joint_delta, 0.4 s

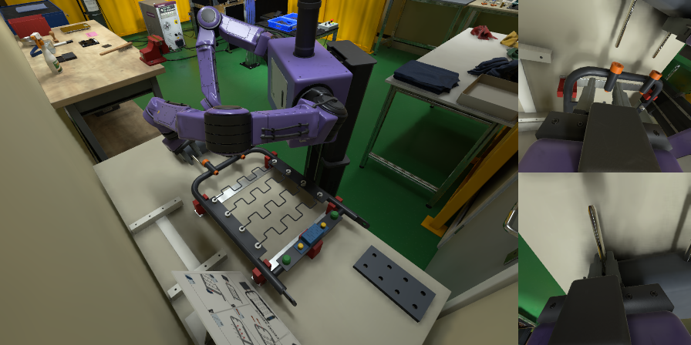R joints 115 29 41 125 -77 -58 -16, 367 -126 32, 2 -2 -100, 87 49 0, 10. L joints 110 26 62 93 -29 -92 29, 457 73 156, -28 -6 -96, -77 -58 26, 34. Torso joints 757. Base. Camera 345 754 750, -13 -68 -73, -98 20 -2

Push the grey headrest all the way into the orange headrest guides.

R500498501499500499500491 L379326512289531476407500
